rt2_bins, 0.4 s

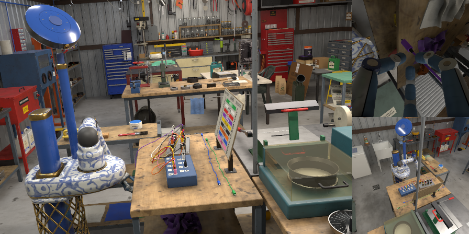R 226 335 631, 59 -32 -74, 65 -35 68, 18, tips 0 -17 147, 15 9 147, -15 9 147. Base. Camera 471 -1662 1685, 3 96 -27, 100 -6 -7

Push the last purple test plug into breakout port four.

0 136 127 109 128 128 128 223 128 128 128 128 128 128 128 128 128 128 128 128
